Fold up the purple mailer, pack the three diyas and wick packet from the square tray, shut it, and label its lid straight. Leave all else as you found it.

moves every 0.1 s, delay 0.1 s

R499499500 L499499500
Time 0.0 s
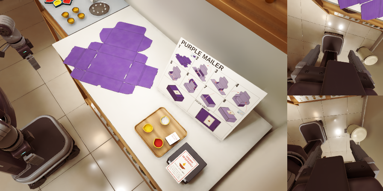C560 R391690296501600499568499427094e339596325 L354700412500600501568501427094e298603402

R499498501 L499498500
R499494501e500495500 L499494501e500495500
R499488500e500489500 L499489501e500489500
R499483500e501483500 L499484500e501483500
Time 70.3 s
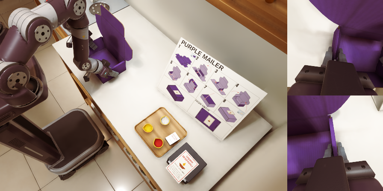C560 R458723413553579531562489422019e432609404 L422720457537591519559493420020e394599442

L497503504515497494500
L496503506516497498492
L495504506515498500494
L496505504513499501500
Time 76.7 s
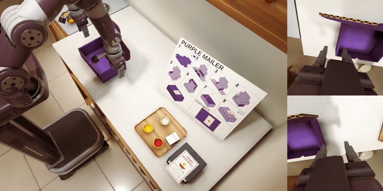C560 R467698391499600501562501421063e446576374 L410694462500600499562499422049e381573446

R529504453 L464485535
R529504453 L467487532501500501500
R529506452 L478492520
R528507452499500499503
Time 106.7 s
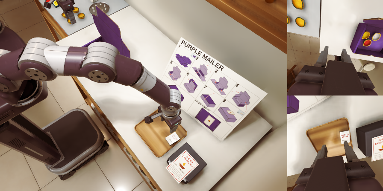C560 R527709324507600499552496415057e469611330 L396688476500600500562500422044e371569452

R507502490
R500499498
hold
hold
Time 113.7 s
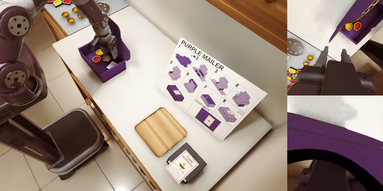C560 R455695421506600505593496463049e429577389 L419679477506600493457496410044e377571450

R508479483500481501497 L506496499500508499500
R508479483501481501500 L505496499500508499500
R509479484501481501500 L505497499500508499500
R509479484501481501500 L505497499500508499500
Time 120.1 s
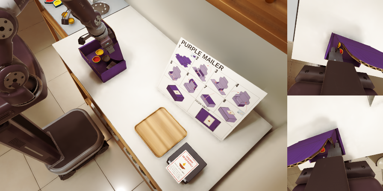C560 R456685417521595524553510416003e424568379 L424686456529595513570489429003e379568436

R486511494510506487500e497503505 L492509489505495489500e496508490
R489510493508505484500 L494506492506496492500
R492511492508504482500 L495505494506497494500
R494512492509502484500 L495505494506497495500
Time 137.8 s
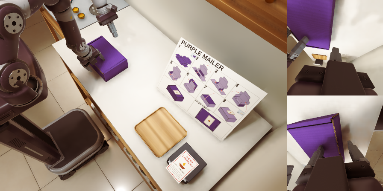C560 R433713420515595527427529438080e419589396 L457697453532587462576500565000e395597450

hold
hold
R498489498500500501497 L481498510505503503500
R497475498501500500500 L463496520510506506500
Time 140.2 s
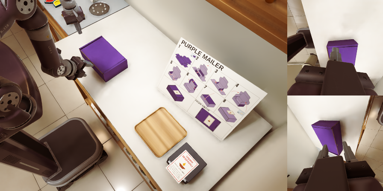C560 R429692391528578556438559448050e412578360 L409692451500600500591500542000e378576427

B483479500
hold
hold
hold
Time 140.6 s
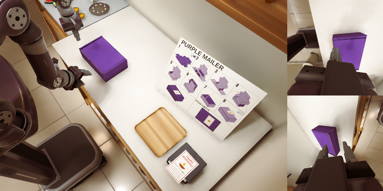C560 R429692385528578556438559448050e412578353 L409692445500600500591500542000e378577420

hold
hold
hold
hold
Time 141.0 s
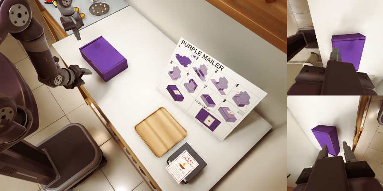C560 R429692385528578556438559448050e412578353 L409692445500600500591500542000e378576420

hold
R514500485501501498500
R528500468502502495497
R535501459503502494500
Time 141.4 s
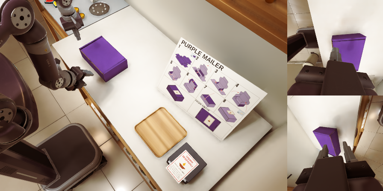C560 R435692379531577556439561449050e419579349 L409692446500600500591500542000e378577420

R536501460503503494500
R536501461503503494500
R535501461503503493500
R534501460503503493500
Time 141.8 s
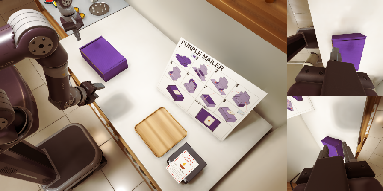C560 R450693363539571559443569454047e435584333 L409692445500600500591500542000e378576420

R533500460503503494500
R532500459502503494500
R532500458502503494497
R530501458503503494500
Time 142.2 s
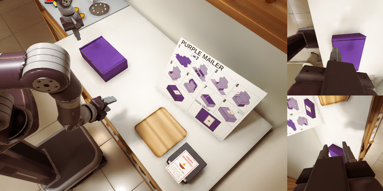C560 R464693345547565560448575459044e445587311 L409692445500600500591500542000e378576420

R529501457503503494500
R528501456502503493500
R528500455502503493500
R526500455503503494500
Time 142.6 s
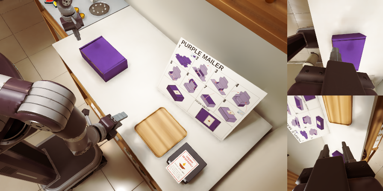C560 R477694327555557561454582465044e447592291 L409692445500600500591500542000e378577420

R525500455503503494496
R526500455503503494500
R526500455502503494500
R525500455502503494500
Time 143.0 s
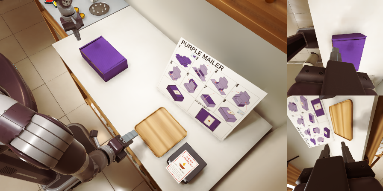C560 R488694308561550561460587470040e446597276 L409692445500600500591500542000e378577420

R525500455503503493500
R525500455503503493500
R526500455502503494497
R526500455502503494500
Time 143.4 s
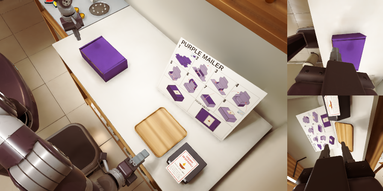C560 R500695288567541561467591475040e445605265 L409692445500600500591500542000e378577420

R526500456503503494496
R525500456503504494500
R524499458502504494500
R515499473
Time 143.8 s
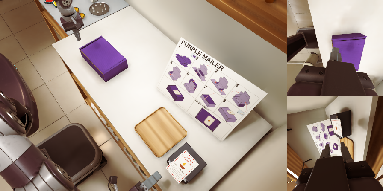C560 R511695270573533560474594480036e445616257 L409692445500600500591500542000e378577420

R505498491500501498500
R500498500500501499500
hold
R500500501501501499496
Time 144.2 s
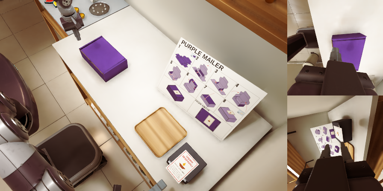C560 R512695268574531560476595480036e444617256 L409692445500600500591500542000e378577420

R504508502504501495500
R509517504507501491496
R511522506508501489500
R513522508508501488496
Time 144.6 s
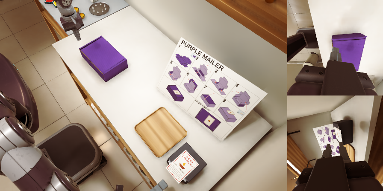C560 R516702269577519561485598489028e445632257 L409692445500600500591500542000e379577420

R516520513509501488500
R519517516508501489500
R518511516505501493500
R515504513
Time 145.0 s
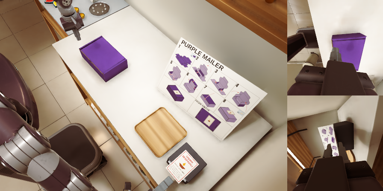C560 R523709275578501563499600499024e446653264 L409692445500600500591500542000e378577420

R510500509
R506498506500501499500
hold
R500499501
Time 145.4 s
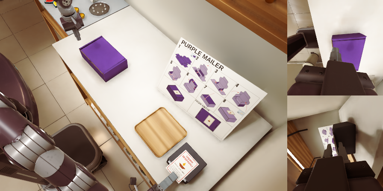C560 R527709277578500562500600500024e447655266 L409692445500600500591500542000e378577420

hold
R499498500500500500476
R499498500
hold
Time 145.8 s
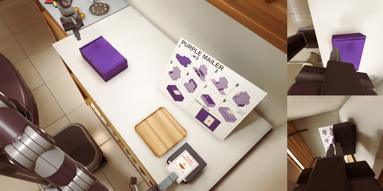C560 R527709277578500562500600499000e447655266 L409692445500600500591500542000e378577420

hold
R498499500
R493498496
R486496491
R474491482
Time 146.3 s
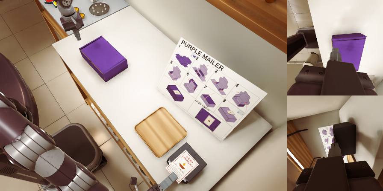C560 R526709277578500562500600500000e446654265 L410692445500600500591500542000e378577420

R467484475
R464475473
R467469476
R479477485
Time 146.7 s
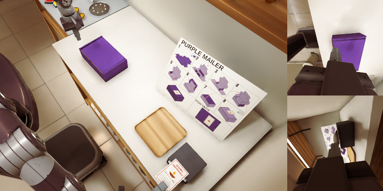C560 R513702266579500561500600500000e441641255 L409692445500600500591500542000e378577420

hold
hold
hold
R487494518500499501500 L502499501
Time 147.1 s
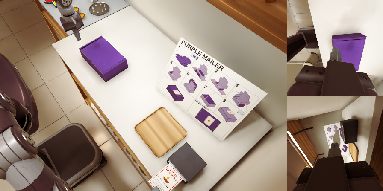C560 R509698264579500562500600500000e440639253 L409692445500600500591500542000e379577420

R475490537499498501500 L505498503500500499500
R471489546498498502500 L506498504501500498500
R473491548498497502500e501475514 L506498504e500500499
R476493549498497502500 L506498503e501502499
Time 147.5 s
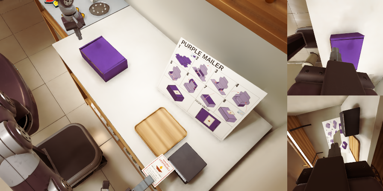C560 R500695278578504563497600498000e441627257 L412692446501600501591498542000e379577420

R479495550498497502500 L507498503500500498500
R480497551498496502500 L507498503501500498500
R480497552498496502500 L507498503
R480497552498497501500 L507498503501500499500
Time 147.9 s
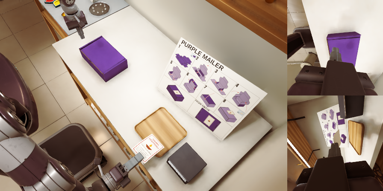C560 R492694299575508565494600494000e444621266 L415691448503600502591497542000e380578420

R481497552498497501500 L506498504500500498500
R481497552498497502500 L506498504500500498500
R480497552498497502500 L506498503
R480497551499497502500 L507498503501500498500
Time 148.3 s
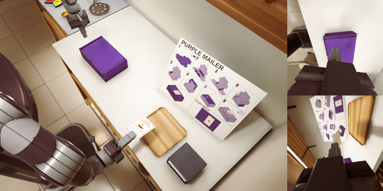C560 R485693320573512567492599491000e449618280 L418691449505600502590495542000e381579421

R481498550499497502500 L507498503
R481498550498498502500 L506498503
R481497550498498502500 L506498504501500499500
R480497551498497502500 L506498504501500498500
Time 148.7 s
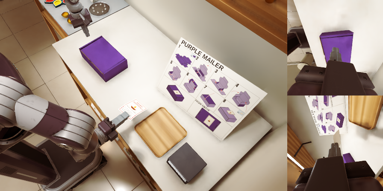C560 R477693342570516569489599488000e453617302 L422690450506600503590493542000e382580421

R481497550498497501500 L506498503
R481497550498498501500 L506498503500499498500
R481498550498498502500 L507498503
R480498550498498502500 L507497503501500498500
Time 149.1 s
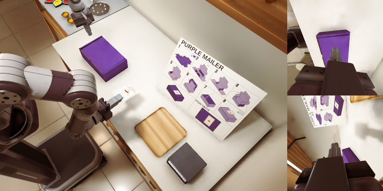C560 R469692363567520571486598485000e448615332 L425690452508600504590491543000e383581421

R479498550498498502500 L507498503
R478498548499499501500 L506498503
R477499547500500499500 L507498503501500499500
R476500546502502498500 L507497502501500498500
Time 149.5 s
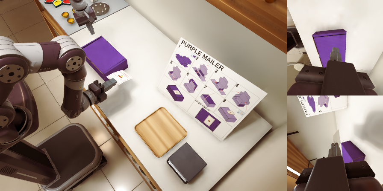C560 R461692384566523572485597483000e431612357 L428689454510599505590489543000e384582421

R474500545503504497500 L507498502
R473501545503505496500 L507498502501500498500
R472501543503504496500 L507498502
R472501543503504497500 L507497502
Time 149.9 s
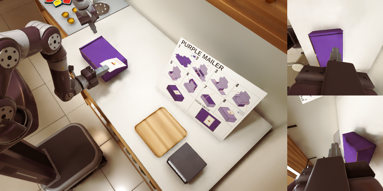C560 R450692404570517569489599488000e408615371 L431689455512599506590487543000e384583421

R472502542503504497500 L508497502500500499500
R472502542503504497500 L507498502501500498500
R474501540503504497500 L507498502
R483500525
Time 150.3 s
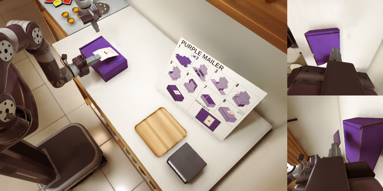C560 R438693422575510565493599493000e391620377 L434688456514599507589485542000e385584422

R493500509
hold
hold
L500499499
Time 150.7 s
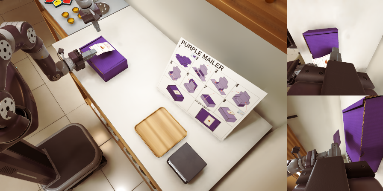C560 R435694426576509564493600494000e390621377 L435688457514599507589485542000e385584422

hold
R501499498
hold
hold
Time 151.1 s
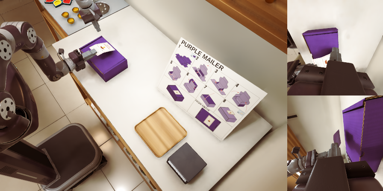C560 R435694426576509565493600494000e390621377 L435688457514599507589485542000e385584422

hold
R501510495499500501500 L509505487
R503520492498500503500 L517512475
R502521493498500504500 L521516470
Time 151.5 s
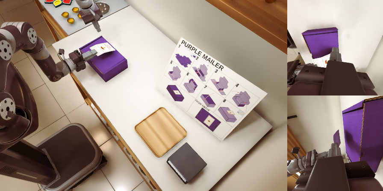C560 R435697425576511564492599493000e391623377 L438690454514599507589485542000e388586420

R500516496498500504500 L522515470
R498512497497500503500 L521516471
R498512497497500503500 L518518473499499500500
R498510498497499503500 L512525481
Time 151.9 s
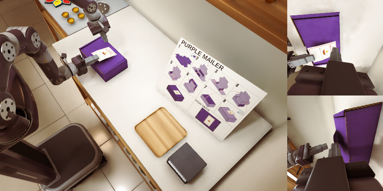C560 R436704424575517564487599489000e391626377 L447697442513599507589485543000e395593414

R499507499498499503500 L506530489
R499504499 L502527495
L499519498
L499512500
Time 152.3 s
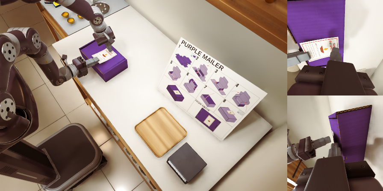C560 R435707424574521564484598487000e391627377 L450709438513599506589486543000e398601414

R499498499500500500512 L499508500
R500496499
R500496498
R500497499 L499503499
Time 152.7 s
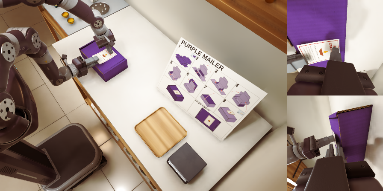C560 R435706423574521564484598487012e391626377 L449711438513599506589485543000e399603414

R499498499
R495498496
R491497491499500501503
R488495488497500503500
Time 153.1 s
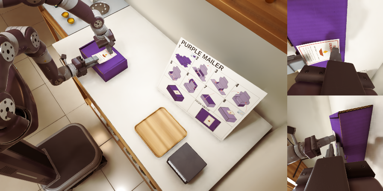C560 R434705422574521564484598486012e389624377 L449711438513599506589485543000e399603414

R489493486496500505509
R504490475495501506500
R520487464494501507511 L499501499
R529488461494500507500 L498495498
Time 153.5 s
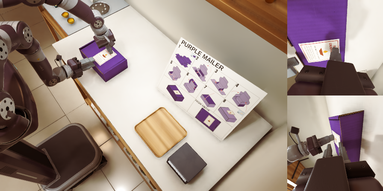C560 R433702414572530562477595480035e392614375 L449711438514599506589485543000e399603414

R531490463495500506512 L496488496500500502500
R529491466496501505500 L486490488498500505500
R527491466496501505511 L476497480496500508500
R527491467496500505500 L480508483497500506500
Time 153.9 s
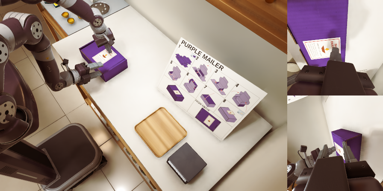C560 R446698399569541560468591473058e408604369 L446708435509600504589490544000e398598412

R528491467495500505512 L489514491498500504500
R528491468495501506500 L497511497
R526492470496501505500 L499503499
R516495481498500503500 L497495498
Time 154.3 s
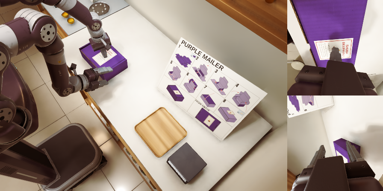C560 R458694386565551556461586467071e424596358 L442711432504600502590496544000e398600412

R506498493499500501500 L495488495
L486489489
R498498500 L478497483
L481508485
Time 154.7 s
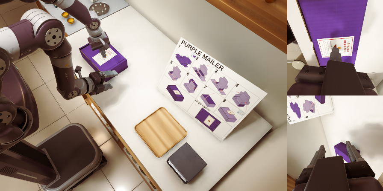C560 R461694383564553556460585466071e427595355 L438709428504600502590496544000e396594410

L490514492
L497511497
L499502499
L499494499
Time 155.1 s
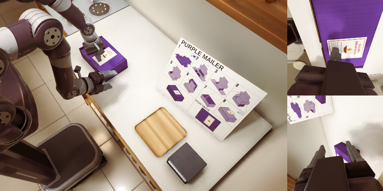C560 R461693382564553556460585466071e427595356 L435712425504600502590495544000e397595409

L498483501499500500519
R499499499 L495470509
L489463519500500500521
L482466527
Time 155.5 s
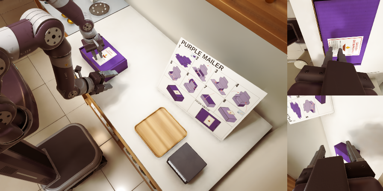C560 R461694382564553555460585466071e427595356 L434703428504600501590496544033e392587410

L476472532500500501517
L473477534
L471478534500500501516
L471479534
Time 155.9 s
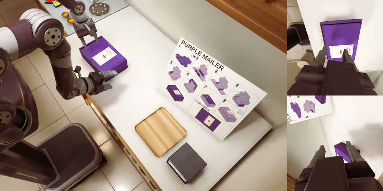C560 R461694383564553555460585466071e427595356 L424692441504600501590496544068e383579417

L472480531
L481487520
hold
hold
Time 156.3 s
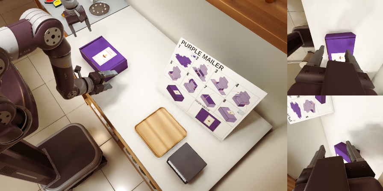C560 R460694383564553555460585466071e427595355 L415686451504600501590496544070e377575421

hold
hold
hold
hold
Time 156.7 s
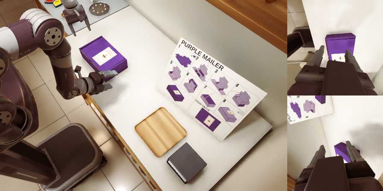C560 R461694383564553555460585466071e427595356 L415686451503600501590497544070e378575421

hold
hold
hold
hold
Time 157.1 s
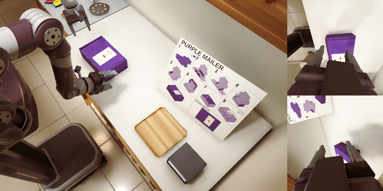C560 R461694383564553555460585466071e427595356 L415686451503600501590497544070e378575421

hold
hold
hold
hold
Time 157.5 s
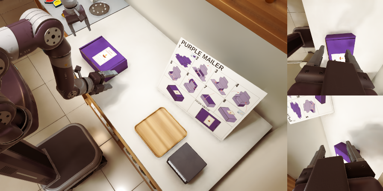C560 R461694383564553555460585466071e427595356 L415686451503600501590497544070e378575421

done
